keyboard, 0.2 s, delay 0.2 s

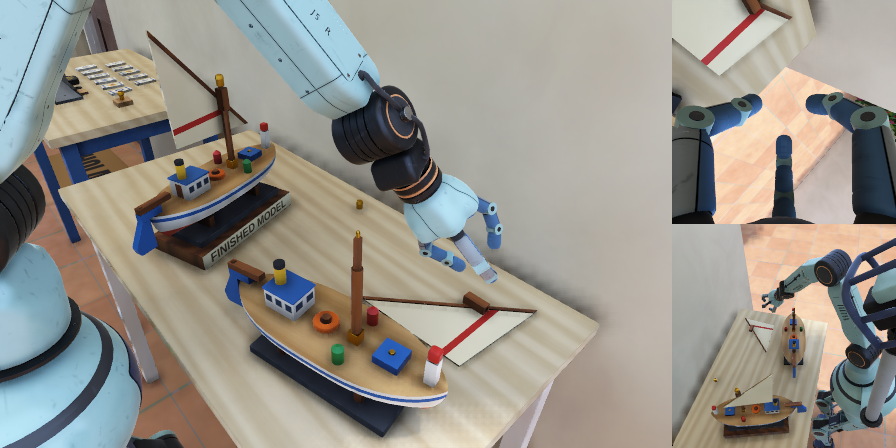R 194 405 502, 61 79 4, 74 -55 -39, 48, tips 0 -32 147, 27 16 146, -28 16 146. Base. Camera 614, -1 57 82, 100 1 0

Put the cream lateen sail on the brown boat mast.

> d14 f15 w28 k4 j6 x1
